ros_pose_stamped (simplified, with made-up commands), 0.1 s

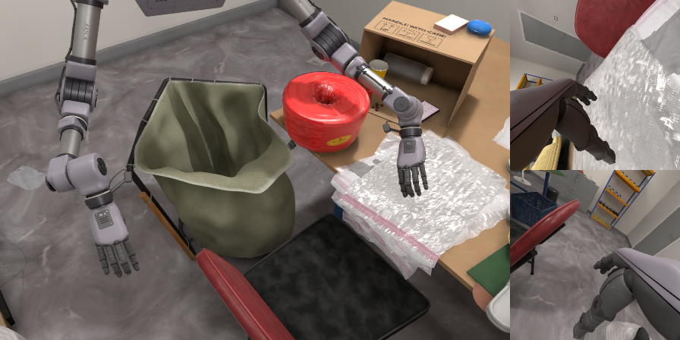R 621 -288 802, 7 7 -100, 99 12 8, 96, tips 15 -12 123, 26 105 124, 5 106 125, -16 106 122, -40 102 103. L 585 564 755, 40 30 -86, -70 71 -8, 94, tips 15 8 124, 25 -101 125, 5 -101 125, -16 -101 122, -39 -97 106. Base. Camera 1310 -186 1746, -66 22 -72, 30 95 2
right_pose: {position: {x: 0.6208, y: -0.2884, z: 0.8018}, orientation: {x: 0.660, y: 0.750, z: 0.048, w: 0.005}}
right_gripper: {position: 0.0960}
right_thumb: {thumb_x: 0.0150, thumb_y: -0.0120, thumb_z: 0.1231}
right_index: {index_x: 0.0259, index_y: 0.1054, index_z: 0.1244}
right_middle: {middle_x: 0.0050, middle_y: 0.1063, middle_z: 0.1253}
right_ring: {ring_x: -0.0161, ring_y: 0.1062, ring_z: 0.1217}
right_little: {little_x: -0.0397, little_y: 0.1020, little_z: 0.1032}
left_pose: {position: {x: 0.5853, y: 0.5639, z: 0.7547}, orientation: {x: -0.379, y: 0.888, z: 0.062, w: 0.254}}
left_gripper: {position: 0.0938}
left_thumb: {thumb_x: 0.0149, thumb_y: 0.0076, thumb_z: 0.1243}
left_index: {index_x: 0.0255, index_y: -0.1009, index_z: 0.1254}
left_middle: {middle_x: 0.0050, middle_y: -0.1015, middle_z: 0.1253}
left_ring: {ring_x: -0.0157, ring_y: -0.1014, ring_z: 0.1217}
left_little: {little_x: -0.0387, little_y: -0.0974, little_z: 0.1057}
base: {forward: 0.0000, left: 0.0000, turn_left: 0.000}

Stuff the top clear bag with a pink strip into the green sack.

right_pose: {position: {x: 0.6208, y: -0.2884, z: 0.8015}, orientation: {x: 0.660, y: 0.750, z: 0.048, w: 0.005}}
left_pose: {position: {x: 0.5855, y: 0.5640, z: 0.7492}, orientation: {x: -0.379, y: 0.888, z: 0.062, w: 0.254}}
left_gripper: {position: 0.0932}
left_thumb: {thumb_x: 0.0150, thumb_y: 0.0074, thumb_z: 0.1240}
left_index: {index_x: 0.0256, index_y: -0.1006, index_z: 0.1251}
left_middle: {middle_x: 0.0050, middle_y: -0.1013, middle_z: 0.1253}
left_ring: {ring_x: -0.0159, ring_y: -0.1015, ring_z: 0.1217}
left_little: {little_x: -0.0394, little_y: -0.0984, little_z: 0.1051}
base: {forward: 0.0000, left: 0.0001, turn_left: 0.000}
